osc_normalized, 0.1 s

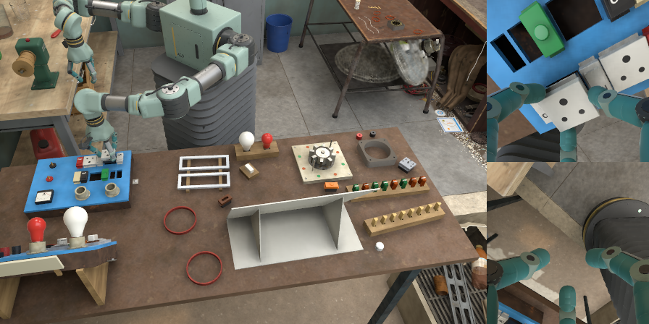R 389 -292 1002, -1 1 -100, -84 54 1, 41, tips 0 -29 147, 25 14 146, -25 14 146. L 563 -4 891, -2 2 -100, 72 -70 -3, 49, tips 0 30 146, 29 -16 147, -29 -16 147. Base. Camera 1058 979 1903, -55 -41 -73, -60 80 1

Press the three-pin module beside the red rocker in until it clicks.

[0.000, 0.000, 0.000, 0.000, 0.000, 0.000, 0.40, 0.000, 0.000, 0.000, 0.000, 0.000, 0.000, 0.000, 0.000, 0.000, -0.001, -0.001, -0.009, 0.000, 0.000, 0.000, 0.52, 0.000, 0.000, 0.000, 0.000, 0.000, 0.000, 0.000, 0.000, 0.000, 0.000, 0.000, 0.000]
